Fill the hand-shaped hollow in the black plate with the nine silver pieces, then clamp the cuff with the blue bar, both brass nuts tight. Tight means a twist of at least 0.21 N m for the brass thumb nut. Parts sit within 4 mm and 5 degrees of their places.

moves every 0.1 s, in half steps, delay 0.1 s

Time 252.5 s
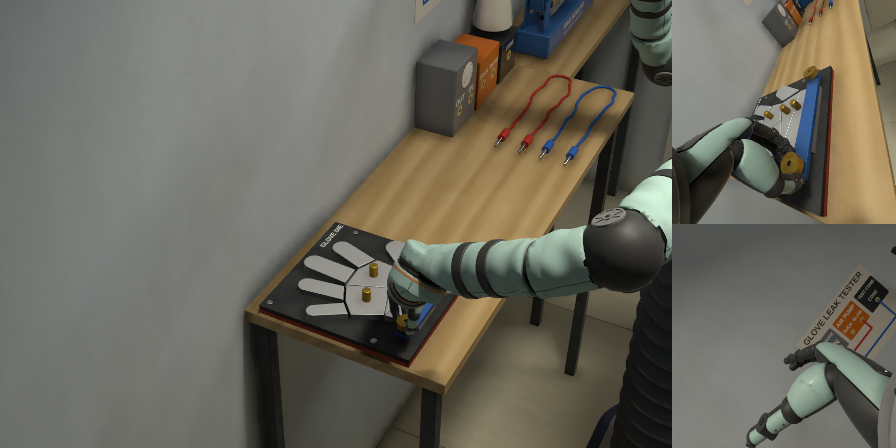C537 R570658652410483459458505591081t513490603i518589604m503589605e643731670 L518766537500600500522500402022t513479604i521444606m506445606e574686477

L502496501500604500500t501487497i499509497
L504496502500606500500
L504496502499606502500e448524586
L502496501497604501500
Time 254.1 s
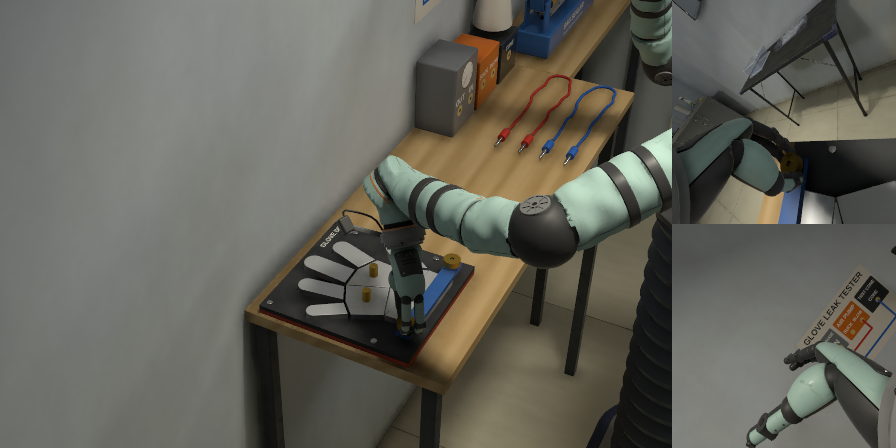C537 R571658652410483459458504591081t513490603i518589604m503589605e643731670 L518766537501600500482500598020t513478604i521445605m505445605e559703507

L502496501499536502500
L502496501500508500500
hold
hold
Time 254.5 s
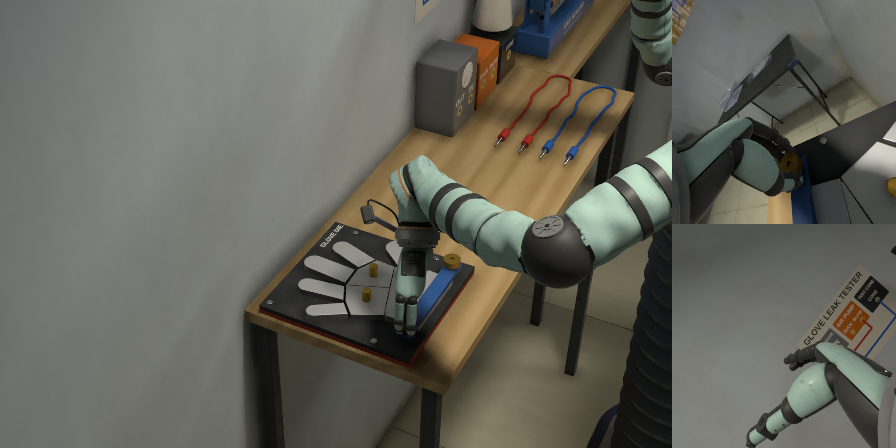C537 R570658652410483459458504591081t513490603i518589604m503589605e644731670 L518766537500600499509501600020t513478604i521445605m505445605e562706502

Lt500493498i499504499m500503499
L502496501500498500500t500501500i500501500m500501500
L502496501500494500500i500499500m500499500
L502498501500484500500t500501500i500498500m500498500
L502498501500448500500t500501500i500497500m500497500
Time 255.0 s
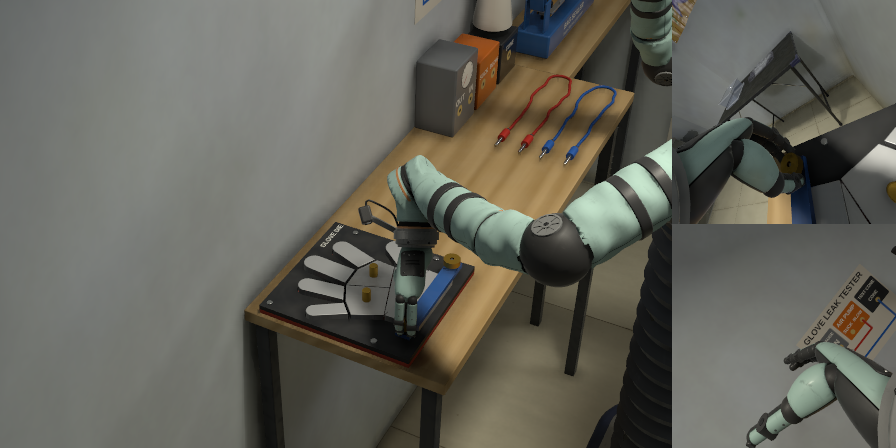C537 R571658652410483459458504591081t513490603i518589604m503589605e644731670 L518766537500600500505500600023t512480605i521444605m504444605e562706502

L502498501500414500500t500502500i500497500m500497500
L502496501500398500500t500505500i500494500m500494500
L502494501500394500500m501495500
L502494501500394500500t500503500i499497500
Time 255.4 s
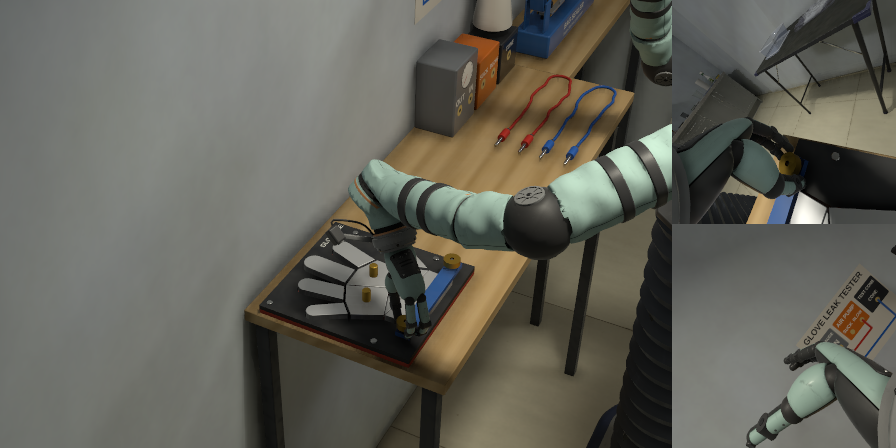C537 R570658652410484460458505591081t513490603i518589604m503589605e643731670 L518767537501600500444500583031t512483605i521439605m504439605e557701510

L503494499500396500500
L504494500500396500500
L504496500500396500500
L503496499500396500500
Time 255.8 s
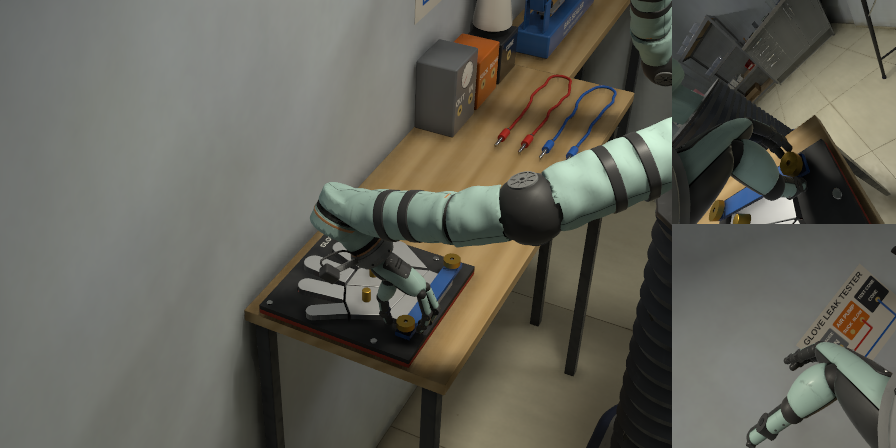C537 R570658652410483459458505591081t513490603i518589604m503589605e643731670 L518766537501600500401501517035t512485605i520437605m505437605e555698514

L503496499500396500500
L505498498502396501500
L503498497501396503500e538504416
L503496499501396503500
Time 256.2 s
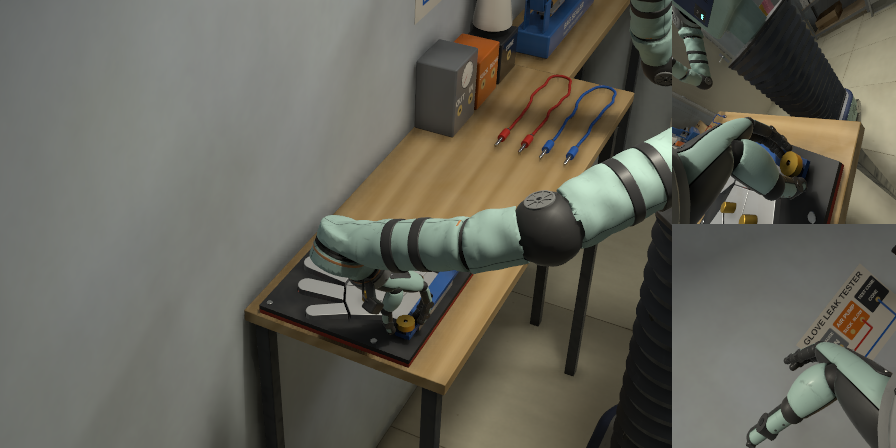C537 R570658652410483459458504591081t513490603i518589604m503589605e644731670 L518767537501600500420500441035t512485605i520437605m505437605e559698503

L504494500502396501500
L504494500502396501500
L504496500501396503500
L504498500501394503500e538448445
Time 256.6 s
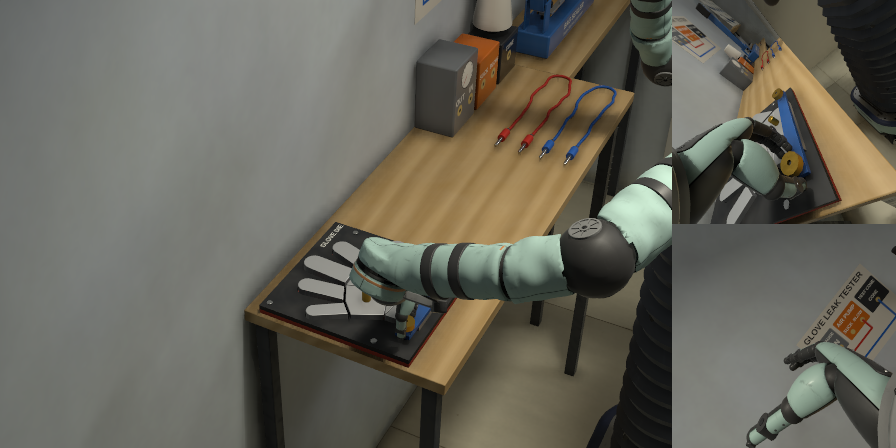C537 R570658652410483459458504591081t513490603i518589604m503589605e643731670 L518766537501600499487500401035t512485605i520437605m505437605e569695485

L504496500501404503500t500496500i500503500m500503500
L505494502503442503500t500494500i500505500m500505500
Lt500494500i500505500m500505500
L505498502500504500500t500495500i500505500m500506500
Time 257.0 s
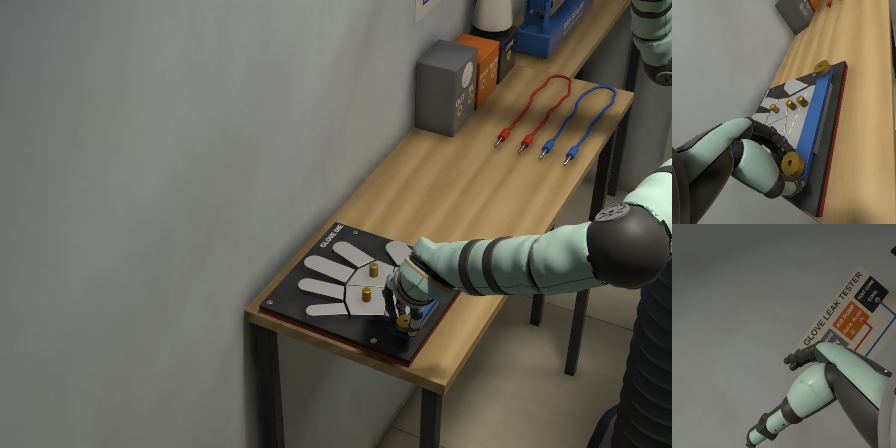C537 R571658652410483459458504591081t513490603i518589604m503589605e644731670 L518766537500600500542500409028t512481605i520441605m505441606e574684477

L504498500500510500500t501500500i500505500m500506500
L504498502500512500500i500505500m500506500
L504498502499522502500t500496499i500502499m500502499
L504498500499556502500t500490498i500503499m500502498
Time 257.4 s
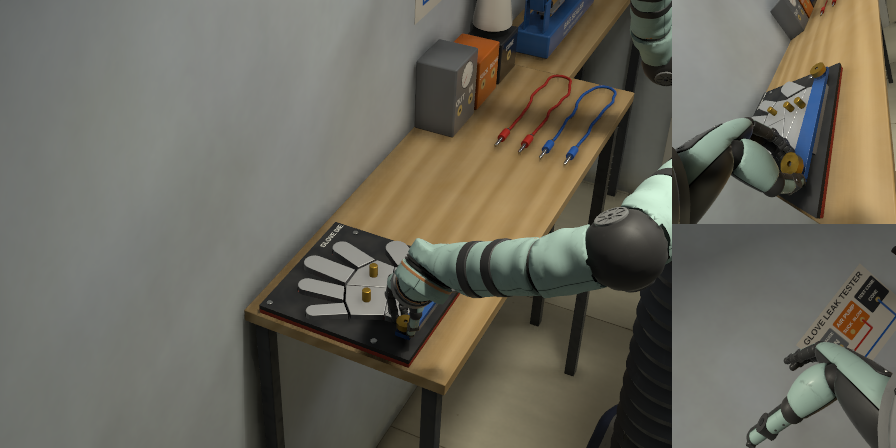C537 R570658652410484459458505591081t513490603i518589604m503589605e644731670 L518766537500600501535500406023t513481605i520444606m505445606e575685477

L504496500500588500500t500485496i499505498m500504497
L503496499500602500500m500506498
L502496501500604500500i499507498m500507497e452538573
L504496502498604499500t501488497
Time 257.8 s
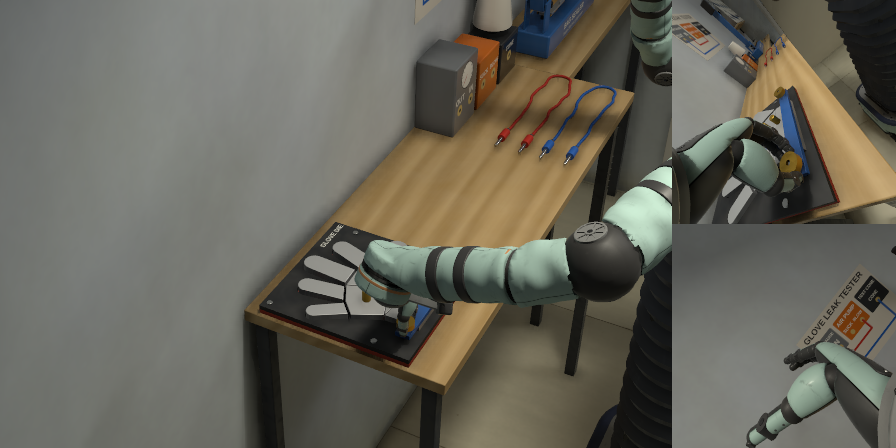C537 R570658652410484459458505591081t513490603i518589604m503589605e644731670 L518767537500600501471501404021t512477604i520443605m505444605e570695483

L504496502497604501500
L504496502497606501500
L502496501497606501500
L502496501497604501500
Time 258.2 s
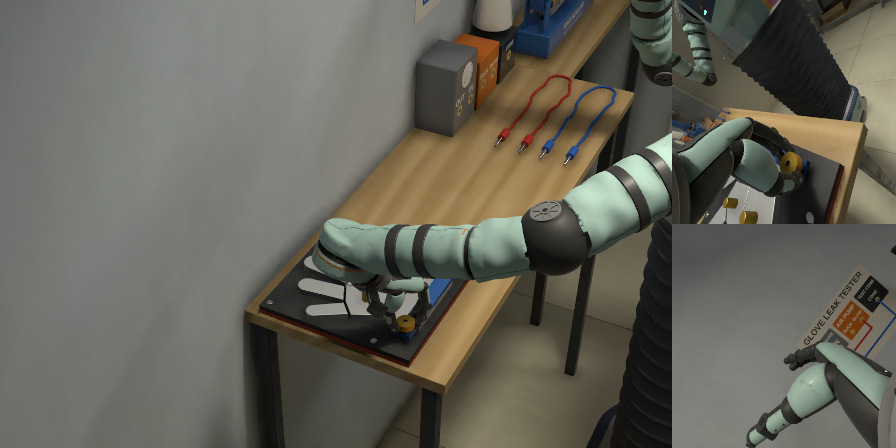C537 R570658652410484460458505591081t513490603i518589604m503589605e643731670 L518767537500600502411501454021t512478604i520445605m505445605e561700501

L503496499496606500500
L503496499496606500500
L502494501497604503500
L503496499499604502500e497498501
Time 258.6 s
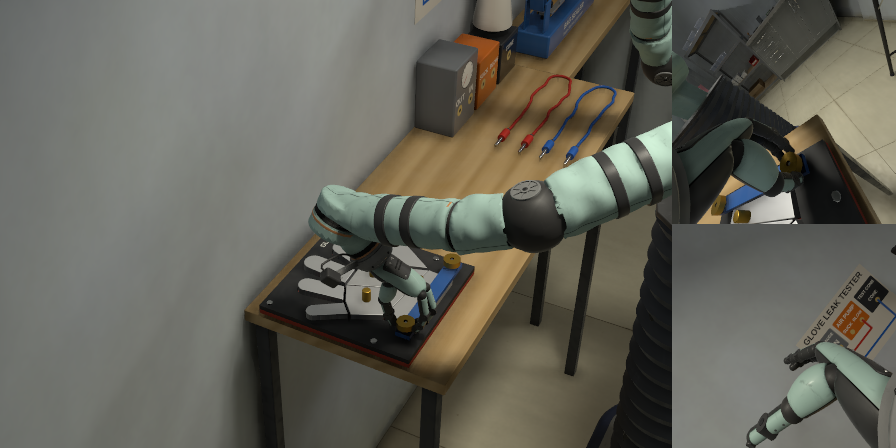C537 R570658652410483459458505591081t513490603i518589604m503589605e643731670 L518767537501600501405501532021t512478604i520445605m505445605e556701513

L503496499499604502500
L502496501497604501500e510504478
L502496501500604500500
L502496501500602500500
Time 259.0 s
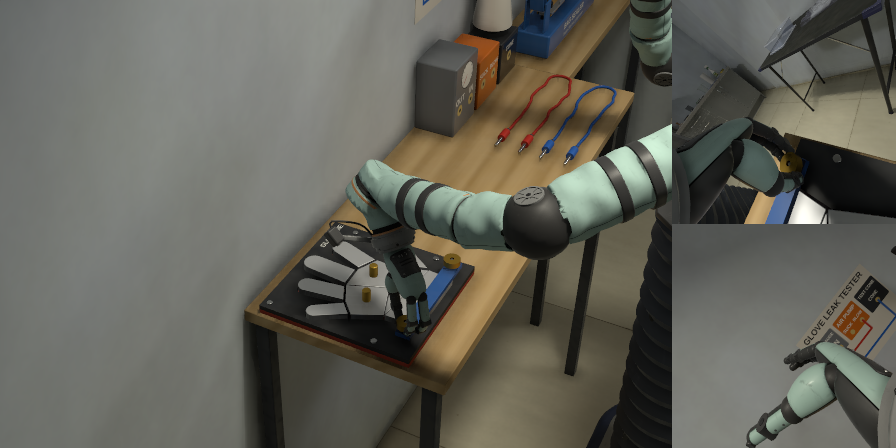C537 R571658652410483459458505591081t513490603i518589604m503589605e643732670 L518767537500600500457501590021t512478604i520445605m505444605e557701510

L503496499500596500500
L502494501499558502500
L500496500499520502500
hold
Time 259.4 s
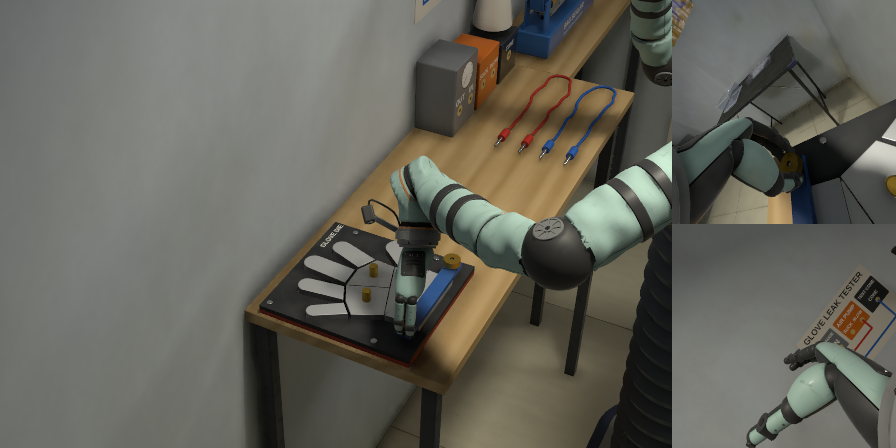C537 R571658652410483459458504591081t513490603i518589604m503589605e643731670 L518766537500600499511501599021t512478604i520445605m505445605e563707502

hold
L502496501t502490498i499504499m500505499
L502496501500496500500t501497500i500501500m500502500
L502496501500492500500t500501500i500499500m500499500
L502498501500482500500t500501500i500499500
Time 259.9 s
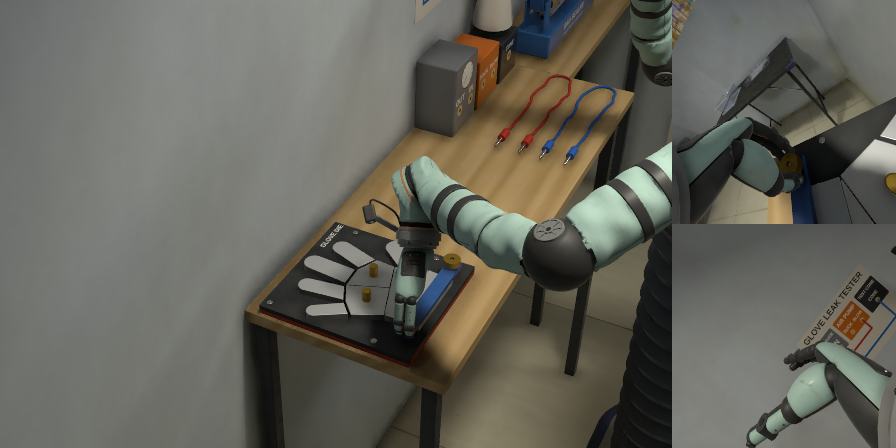C537 R570658652410483459458504591081t513490603i518589604m503589605e643731670 L518766537500600499511501599022t512479605i520445605m505444605e563707502

L502498501500448500500t500501500i500498500m500498500
L502498501500412500500t500502500i500497500m500498500
L502496501500396500500t500505500i500494500m500495500
L502494501500394500500t501505500m500495500
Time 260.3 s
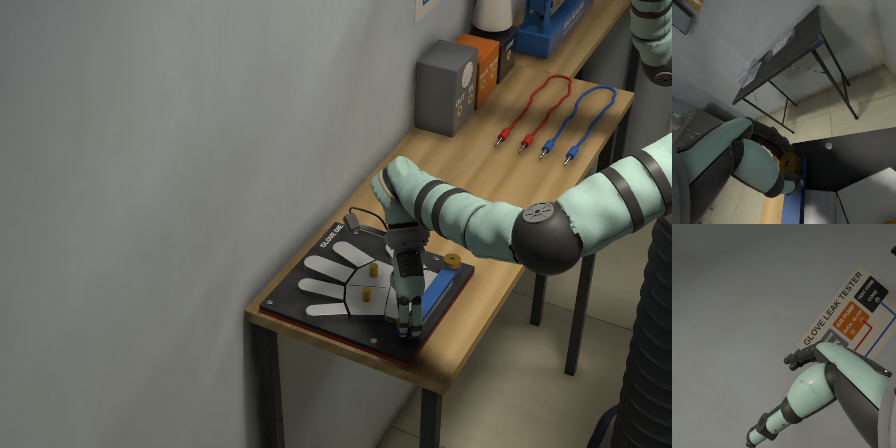C537 R570658652410484460458505591081t513490603i518589604m503589605e643731670 L518767537500600499473501596026t512481605i520442605m505442605e559703508

L503494499500396500500t501503500
L503494499500396500500
L504494500502396501500
L504494500502396501500
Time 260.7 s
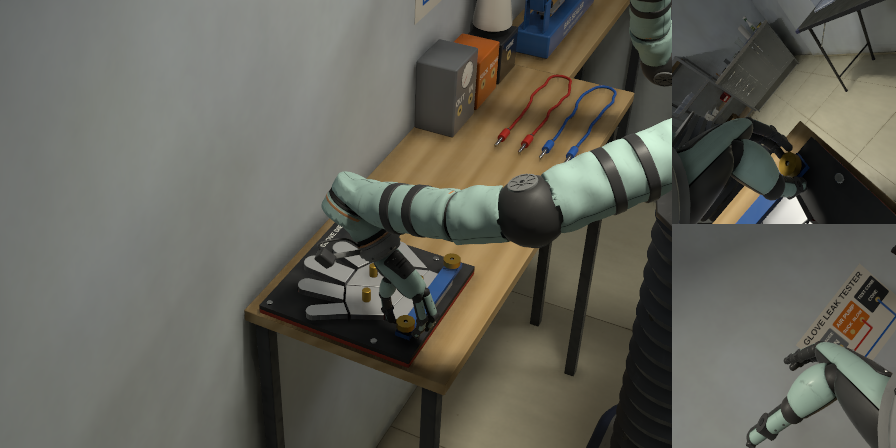C537 R570658652410483459458505591081t513490603i518589604m503589605e643731670 L518767537501600499412501547035t512485605i520437605m505437605e555699514

L503496499500396500500
L503498499500396500500
L503498499500396500500
L503496499502396501500
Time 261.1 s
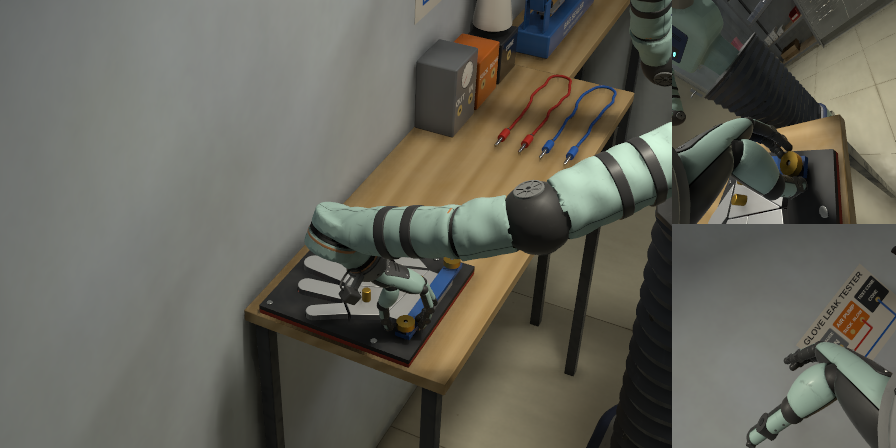C537 R570658652410483459458505591081t513490603i518589604m503589605e643731670 L518767537501600500405501469035t513485605i520437605m505437605e557698508

L503496497501396503500
L505496498501396503500
L504496500502396501500e546468422
L504496500502396501500
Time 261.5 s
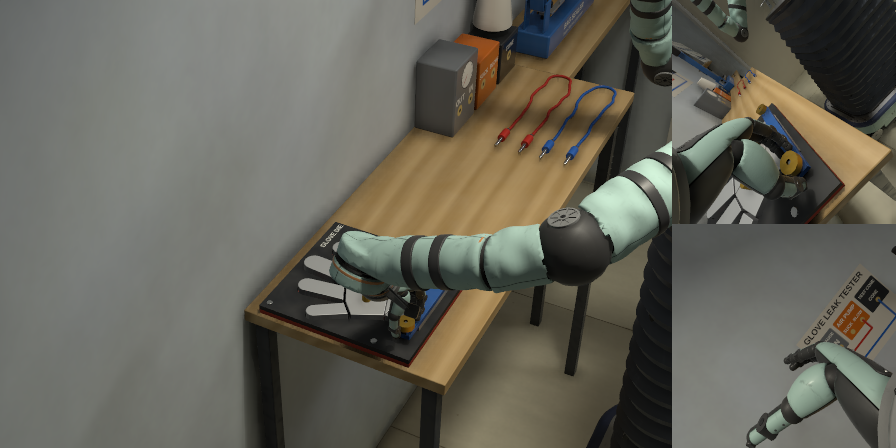C537 R570658652410483459458504591081t513490603i518589604m503589605e643731670 L518767537501600499456500410035t513485605i520437605m505437605e566696490

L504496500501394503500
L504496502500404504500t500496500i500503500m500503500
L505496502503442503500t500493500i500505500m500505500
Lm500505500
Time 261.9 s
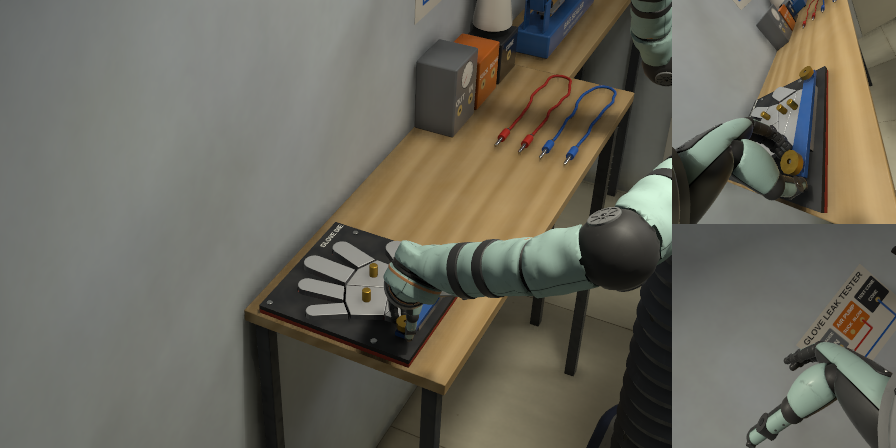C537 R571658652410483459458504591081t513490603i518589604m503589605e644731670 L517767536501600499532499405034t513484605i520438605m505438605e573685478

L505496502502502501500t500495500i500505500m500505500
L504496502500508500500t500500499i500505500m500505500
L504496502499514502500t500500499i500505500m500505500
L504496502499524502500t500497499i499501499m500501499
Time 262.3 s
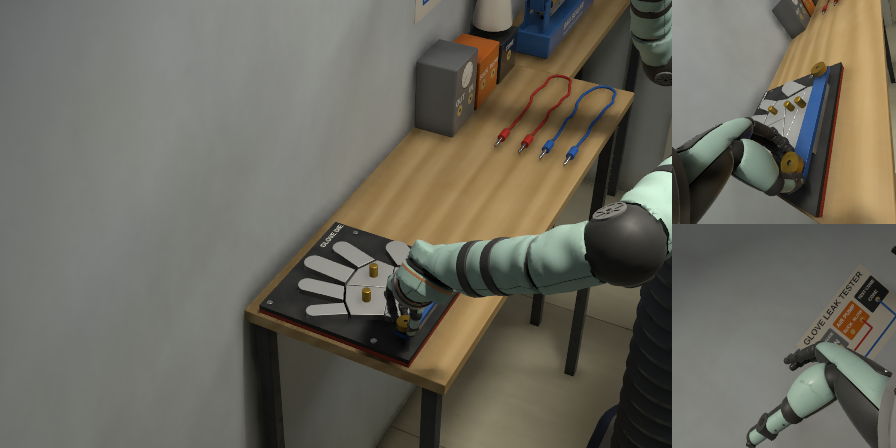C537 R570658652410484459458505591081t513490603i518589604m503589605e643731670 L518767537500600501538501407024t513480605i521443606m505444605e574684477

L504498500500554500500t501491499i499503499m500502499e485530519
L504498500500586500500t501485497i499505498m500504498
L502496501500602500500m500506498
L502496501500606500500t501487496i499507498
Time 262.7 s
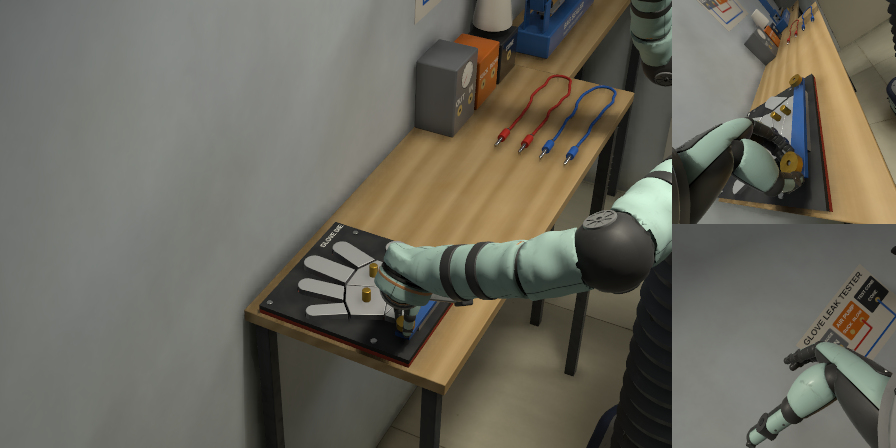C537 R571658652410484459458505591081t513490603i518589604m503589605e643732670 L518767537500600501499501400022t513478604i520444605m505444605e571690481

L504496502497606501500m500507497
L504496502497604501500
L504496502497604501500e456512592
L504496500497606501500
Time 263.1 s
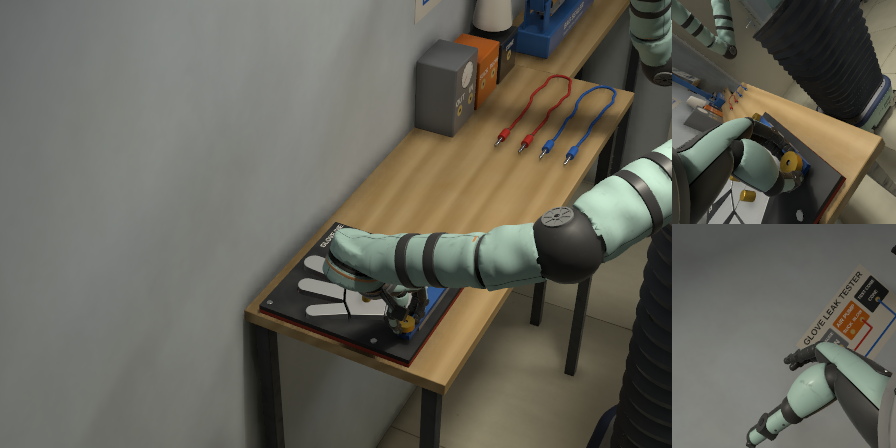C537 R570658652410484460458505591081t513490603i518589604m503589605e643731670 L518767537500600502427501431021t513478604i520444605m505444605e562698497

L504496500497606501500
L503496499496606500500
L503496499496604500500
L503496499497604503500
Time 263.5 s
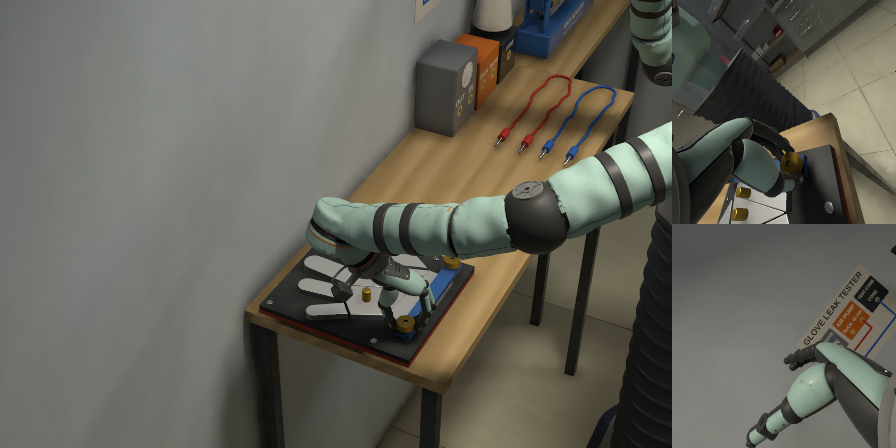C537 R570658652410484460458505591081t513490603i518589604m503589605e643731670 L518767537501600501400501504021t513478604i520444605m505445605e556700512

L503496499499606502500
L503496499499604502500
L502496501499602502500e505502478
L502496501500604500500
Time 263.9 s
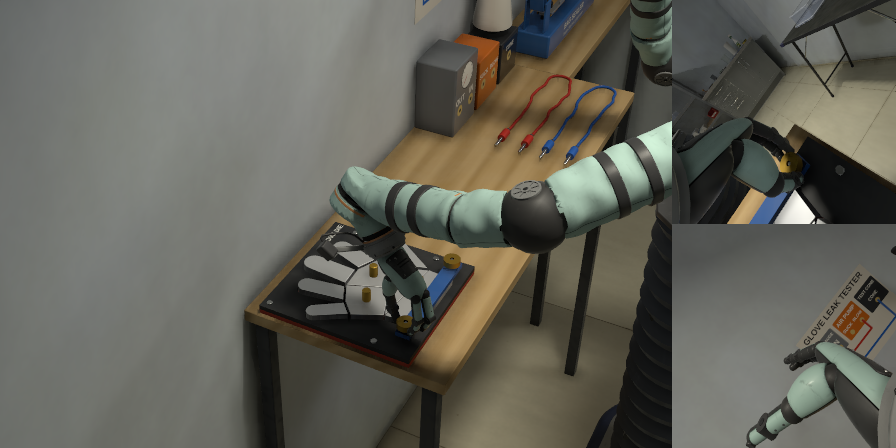C537 R571658652410483459458505591081t513490603i518589604m503589605e643731670 L518767537500600500434500575021t513478604i520444605m505445605e557701512

L502496501500604500500
L501496498500596500500
L503496499499560502500
L502494501
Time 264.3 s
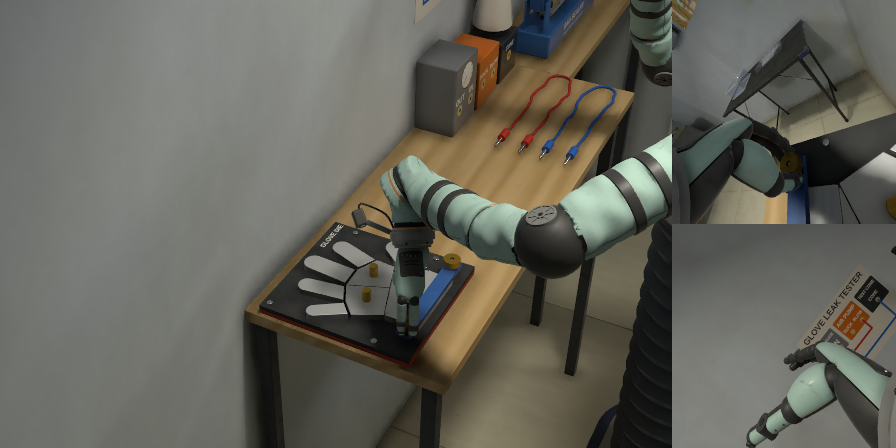C537 R571658652410483459458504591081t513490603i518589604m503589605e643732670 L518767537501600500505500600021t513478604i520445605m505445605e561705503

hold
hold
L502496501t500490498i499504499m500504499
L502496501500498500500t500497500i500501500m500501500
L502496501500492500500t500501500i500499500m500499500
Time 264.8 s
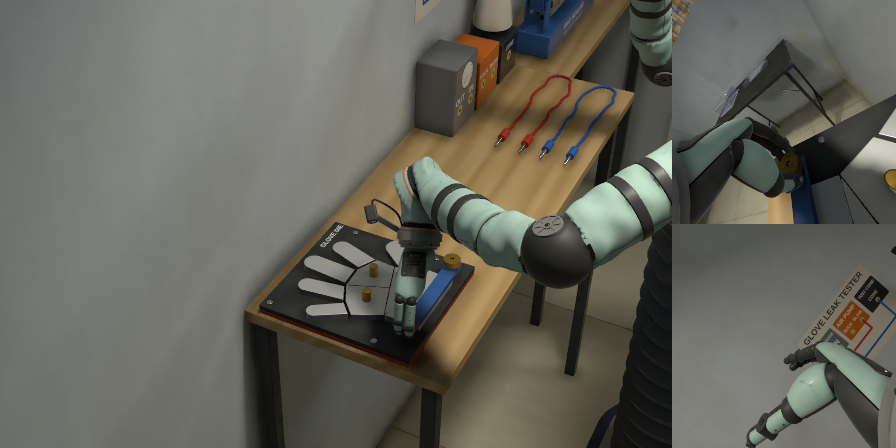C537 R570658652410483459458504591081t513490603i518589604m503589605e643731670 L518767537500600500514501599021t513478604i520444605m505445605e562705501

L502498501500482500500t500501500i500499500m500499500
L502498501500448500500t500502500i500498500m500498500
L502496501500412500500t501502500i500497500m500498500
L502496501500396500500t501504500i500495500m500495500
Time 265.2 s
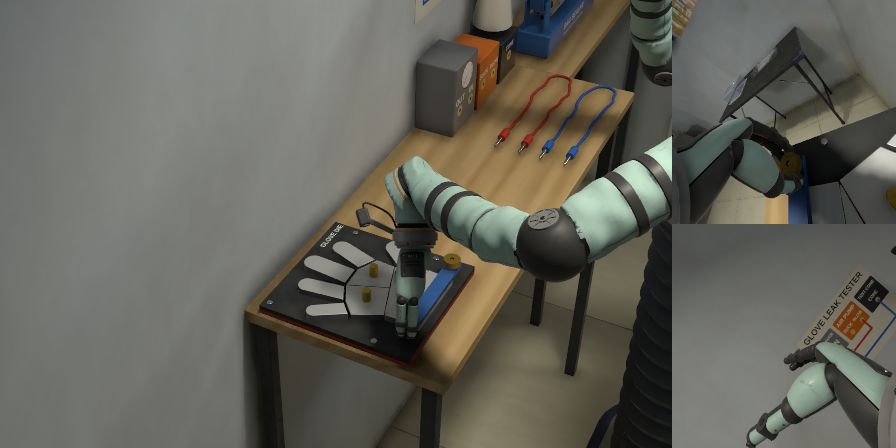C537 R571658652410483459458504591081t513490603i518589604m503589605e643732670 L518767537500600500494500600025t512480604i520443605m505443605e560704504

L502494501500392500500
L503494499500392500500m500496500
L503494499500394500500
L503496499500394500500i500499500
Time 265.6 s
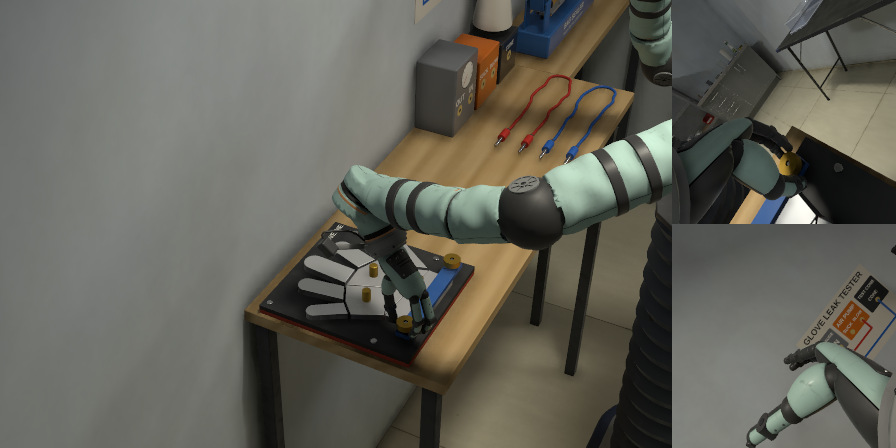C537 R570658652410484459458505591081t513490603i518589604m503589605e643732670 L518767537500600499423501564033t513484604i520438605m505438605e556699513

L503496499500392500500
L504496500502392501500
L504496500502394501500
L503496499502394501500
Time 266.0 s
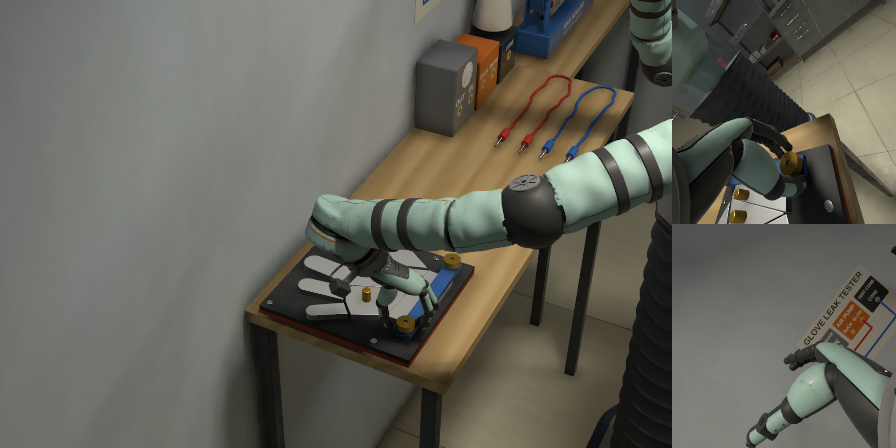C537 R570658652410483459458505591081t513490603i518589604m503589605e643732670 L518767537501600500401501487035t513484604i520437605m505437605e556698510

L503496499500394500500
L504496500502392501500
L504496500501392503500
L504496500501394503500
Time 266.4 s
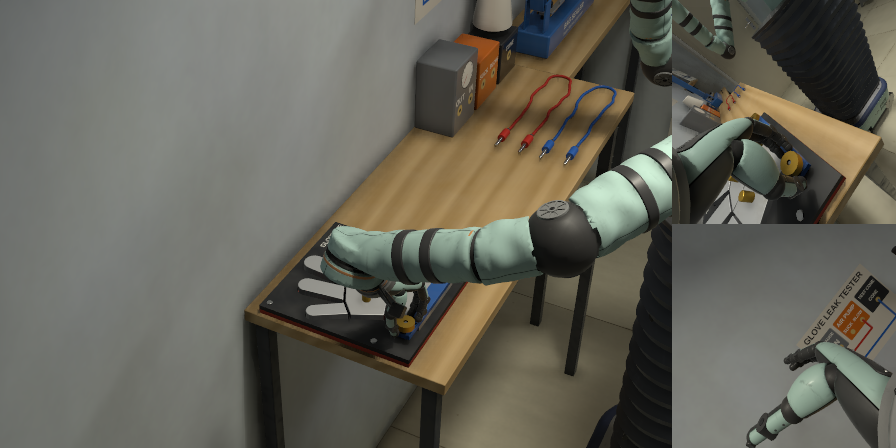C537 R570658652410483459458504591081t513490603i518589604m503589605e643732670 L518767537501600500442500419035t513484604i520437605m505437605e563696494

L504496500501394503500
L504496500501392503500
L504496500501400503500t500497500i500502500m500503500
L505496502503442503500t500495500i500505500m500505500
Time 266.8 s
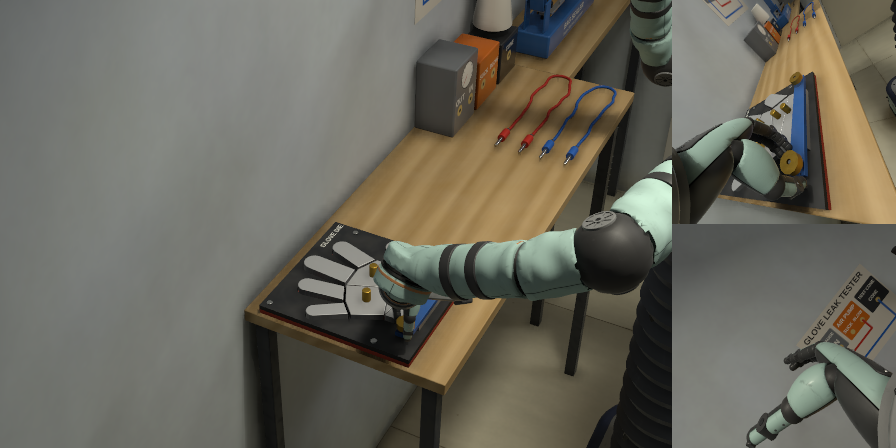C537 R571658652410483459458504591081t513490603i518589604m503589605e643732670 L517767536501600499520499402035t513484604i520437605m505437605e573687479

hold
L505496502502502501500t499496500i500505500m500505500
L504496502500508500500t499496500i500505500m500505500
L504496502499512502500t500501500i500505500m500505500
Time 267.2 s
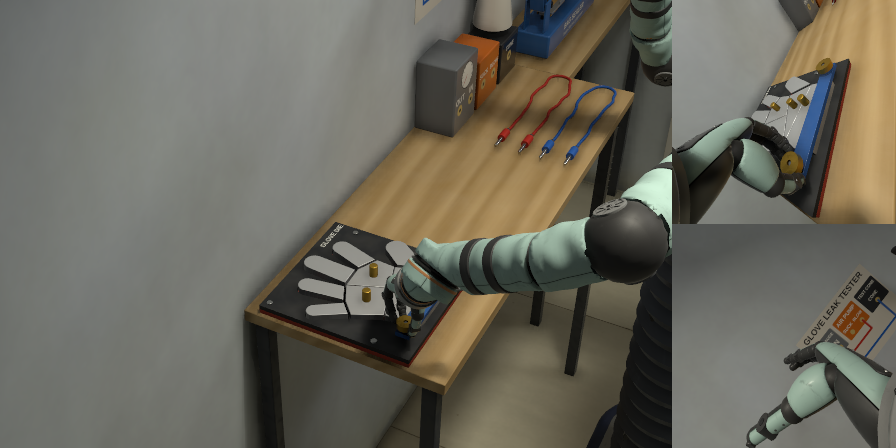C537 R570658652410483459458505591081t513490603i518589604m503589605e643732670 L518767537500600501545500410025t513480604i520442605m505442605e574683477

L504496502499522502500i499500500m500502500
L504498500500556500500t500494499i499502499m500501499
L504498500500588500500t500489498i499505499m500504498
L504496500500602500500t501487497i499507498m500505498e463550553
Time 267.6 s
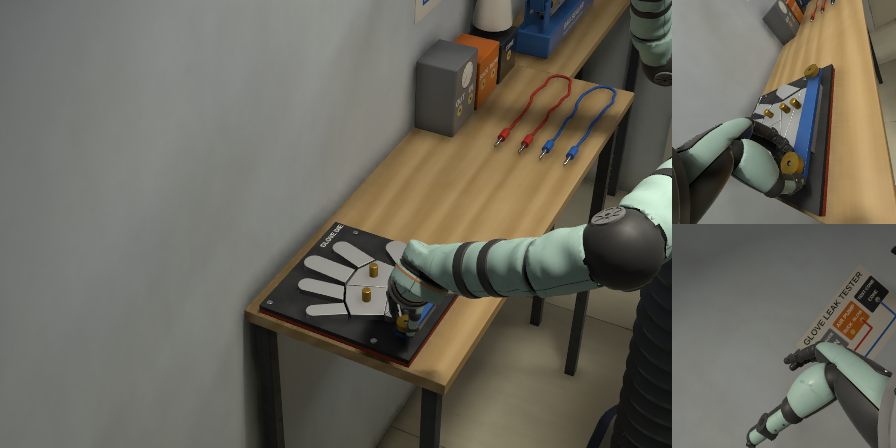C537 R571658652410483459458505591081t513490603i518589604m503589605e643732670 L518767537500600500523500403024t513480604i520443605m505444605e573688478

L502496501500604500500t501487496i499507498m500507497
L504496502500604500500t501488497
L504496502498606499500
L504496502497606501500
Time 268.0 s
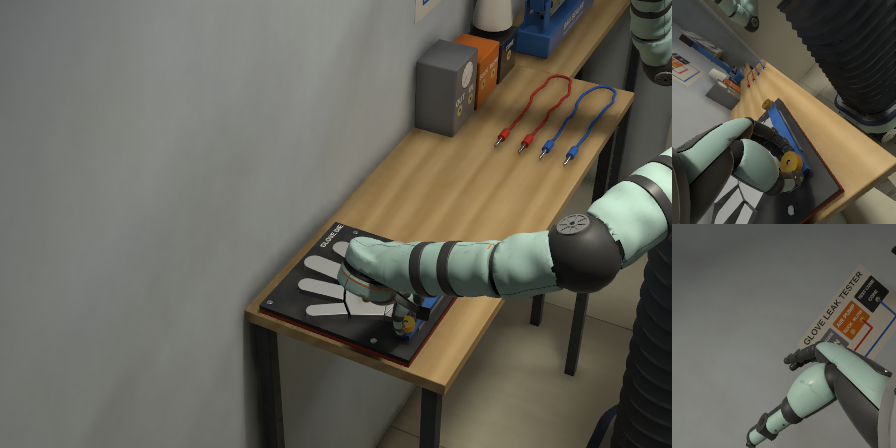C537 R570658652410484460458505591081t513490603i518589604m503589605e644731670 L518767537500600502448502415021t513478604i520444605m505444605e565697491

L504496502497606501500
L503496499495604502500
L503496499497604503500e476496562
L503496499497606501500
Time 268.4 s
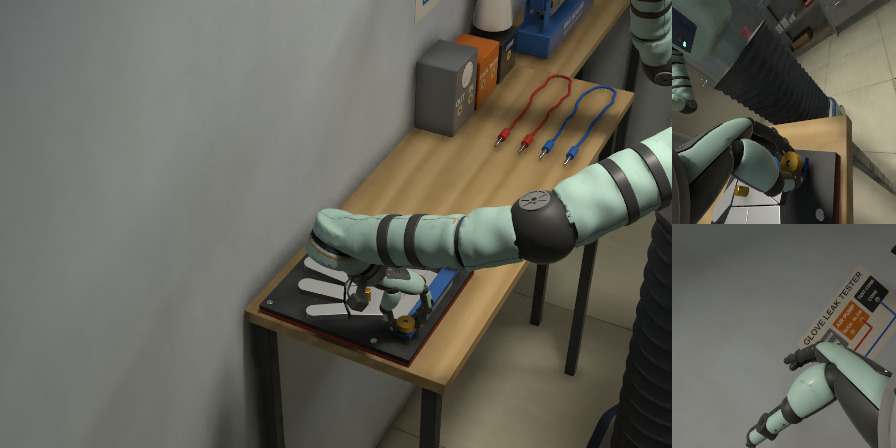C537 R570658652410484460458505591081t513490603i518589604m503589605e644731670 L518767537501600502402501478021t513478604i520444605m505445605e558700508

L503496499497606501500
L503496499497604501500
L503496499497604501500
L502496501499604502500e506504481
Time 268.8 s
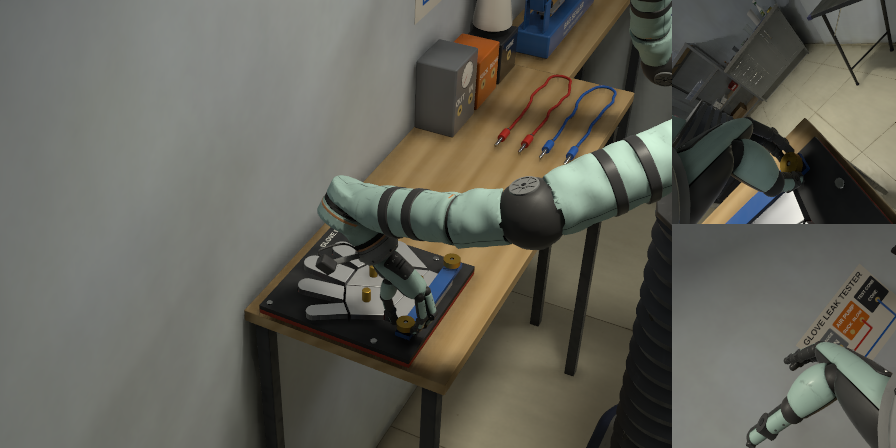C537 R570658652410483459458505591081t513490603i518589604m503589605e643731670 L518767537501600501417501555021t513478604i520444605m505445604e556700513

L502496501499602502500
L503496499500602500500
L501496498500596500500
L500496500500560500500
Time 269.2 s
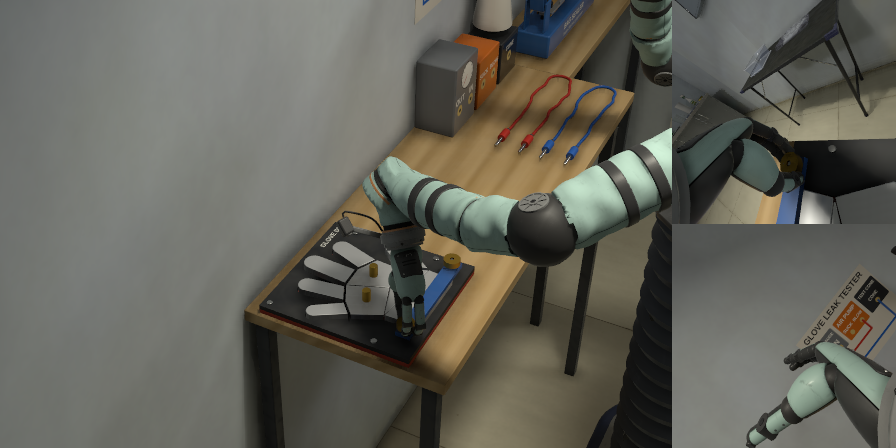C537 R571658652410483459458504591081t513490603i518589604m503589605e643731670 L518767537500600500481500598021t513478604i520444605m505445604e559703506

L502496501499520502500
hold
Lt501491498i500504499m500503499
Lt501493498i500503499
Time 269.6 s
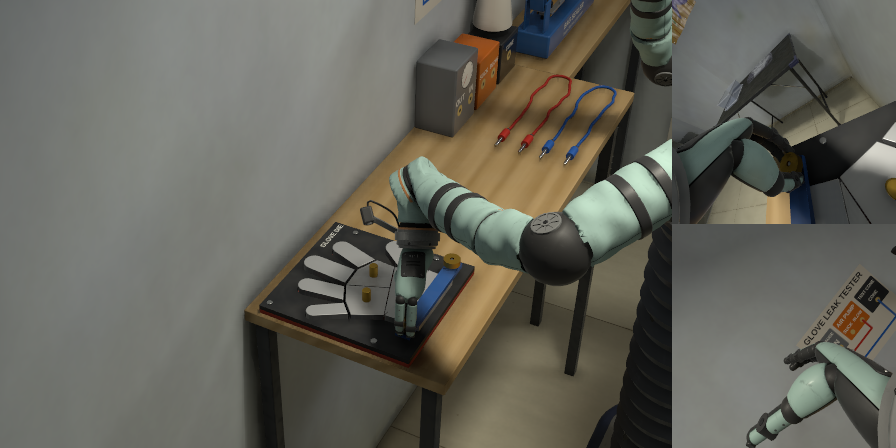C537 R571658652410483459458504591081t513490603i518589604m503589605e643731670 L518767537500600499508501600021t513478604i520445605m505445604e562705502

Lt500498500i500501500m500501500
L502496501500496500500t500501500i499500500m500500499
L502496501500492500500t500501500i500499500m500499500
L502498501500484500500t500502500i500498500m500498500
L502498501500450500500t500502500i500497500m500498500
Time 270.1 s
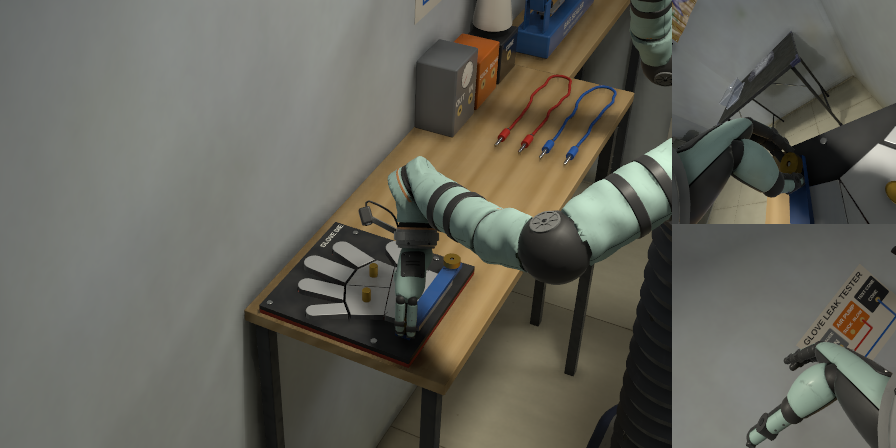C537 R570658652410483459458504591081t513490603i518589604m503589605e643731670 L518767537500600499505501600024t512480605i520443605m505443604e562705503

L502498501500414500500t500505500i500495500m500495500
L502496501500398500500m500495500
L503494499500394500500t500503500i500497500
L504494500500394500500
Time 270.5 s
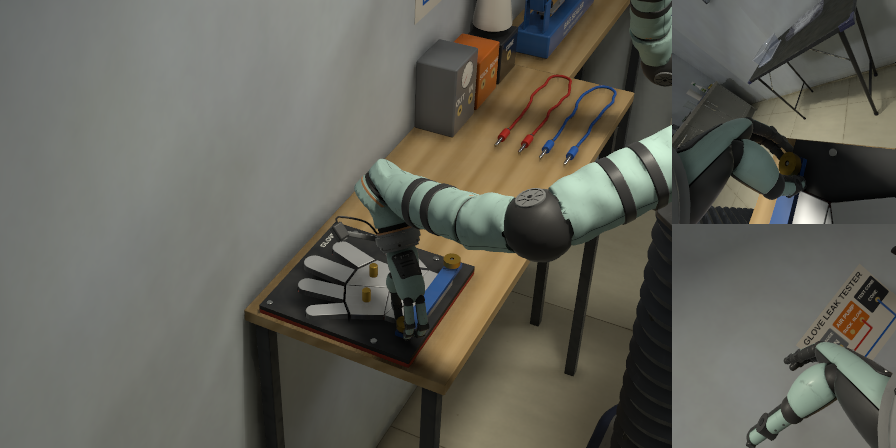C537 R570658652410484460458505591081t513490603i518589604m503589605e643731670 L518767537500600499452501587032t512484605i520439605m505439605e557701510

L502494501500396500500i500499500
L502494501502396501500
L504496500502396501500
L503496497500396500500
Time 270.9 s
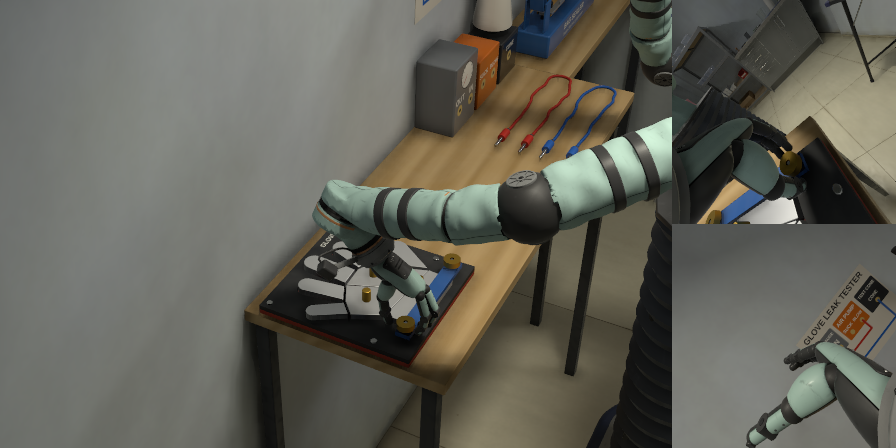C537 R570658652410483459458505591081t513490603i518589604m503589605e643731670 L518767537501600500403501525035t512485605i520437605m505437605e555698514

L503496499500396500500
L504498500502396501500
L505496498502396501500e537504418
L503496497502396501500
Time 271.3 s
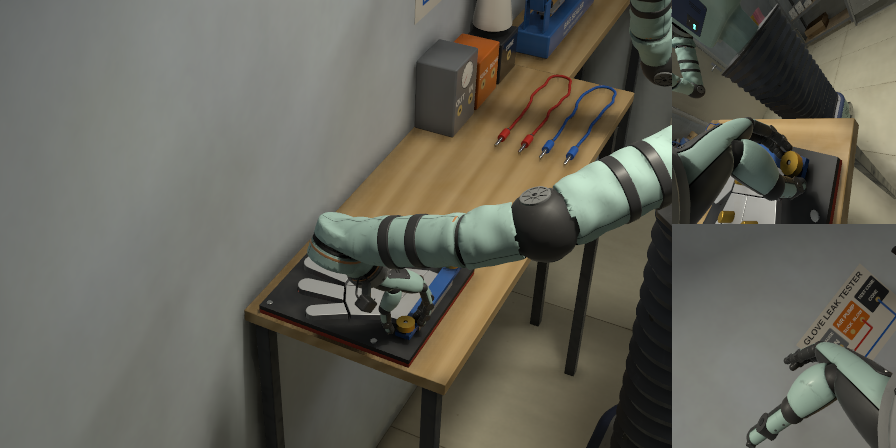C537 R570658652410483459458504591081t513490603i518589604m503589605e643731670 L518767537501600500415501448035t512485605i520437605m505437605e559698503

L503496499501396503500
L504496502501396503500
L504496500501396503500e544458432
L504496500501396503500
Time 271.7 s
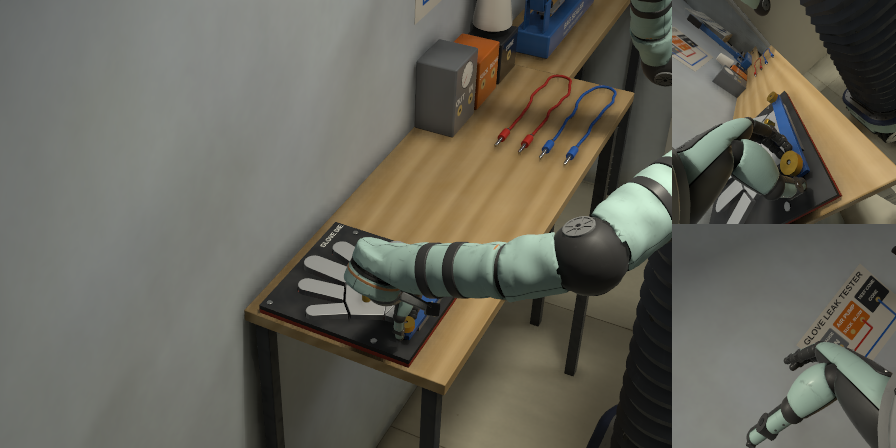C537 R571658652410483459458504591081t513490603i518589604m503589605e643731670 L518767537501600499478500402035t512485605i520437605m505437605e569695485

L504496500501402503500t500497500i500502500m500502500
L505494502503442503500t500494500i500508500m500507500
Li500504500m500509500
L505498502502502501500t500495500i500505500m500504500
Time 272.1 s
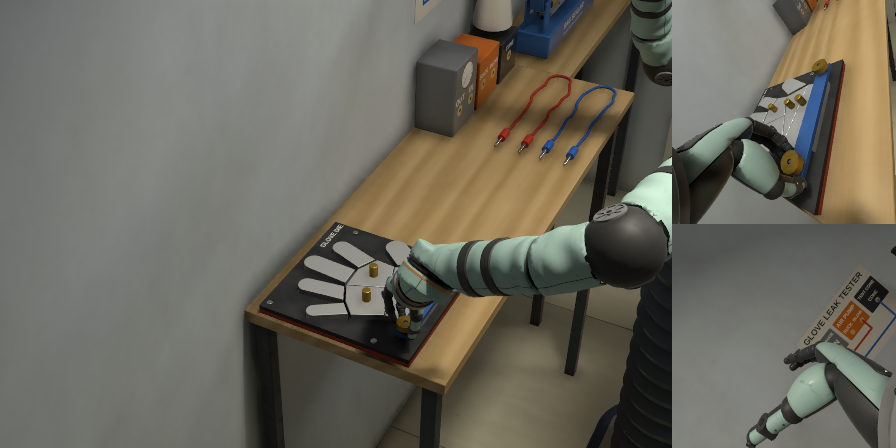C537 R571658652410483459458504591081t513490603i518589604m503589605e643731670 L517767536500600500542500409030t512483605i520440605m505440605e574684477

L504498502500508500500t500495500i500504500m500504500
L504496502499514502500t501494499i499503500m500502500
L504496502500524500500t502482495i499508498m500508497
L504498500498558499500t503471488i498513495m500513494
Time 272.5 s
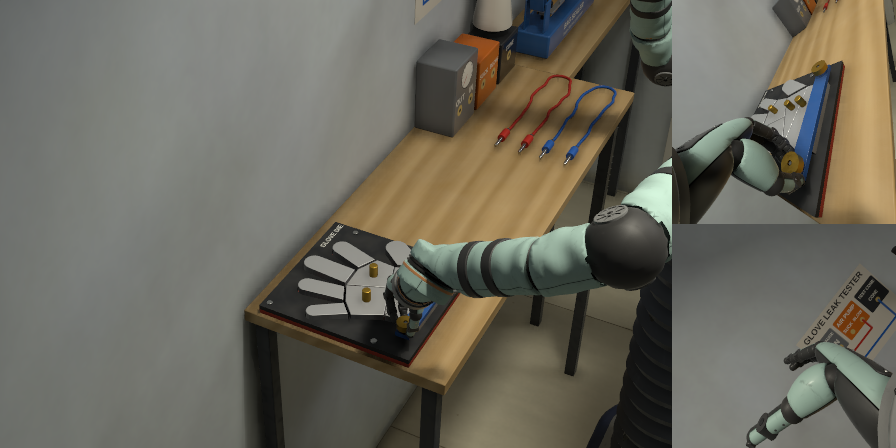C537 R570658652410484459458504591081t513490603i518589604m503589605e643731670 L518767537500600501538501408023t512479605i520443606m505445605e574685477

L504498502500594500500i498514495e470550541
L504496502500612500500t503472489i498516495m500515494
L504496502500616500500t503472489
L504496502500616500500t503473489i498515495
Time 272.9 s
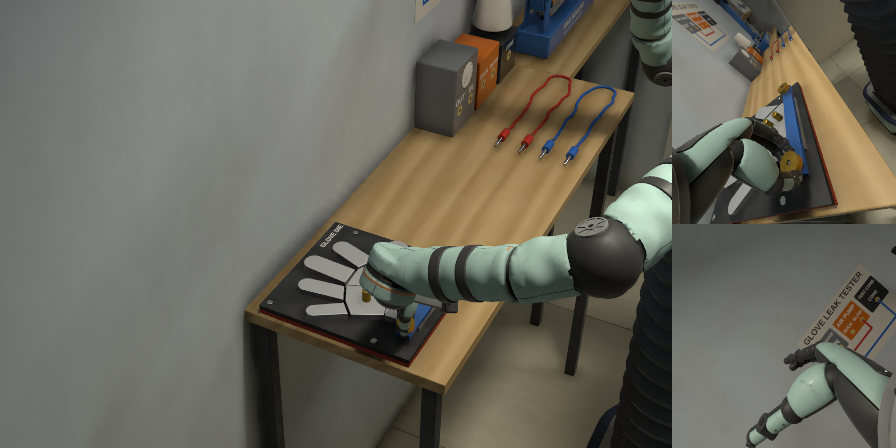C537 R570658652410484459458505591081t513490603i518589604m503589605e643732670 L518767537500600501477501403020t513477604i520444605m505445605e569694484

L504496500497616501500t503475491i497513496m499513495
L504498500497616501500t503479493i497510497m499511496
L504496500497616501500t503481494i498509497m499509496
L503496499497614501500t503483495i499508498m500508497e474498572
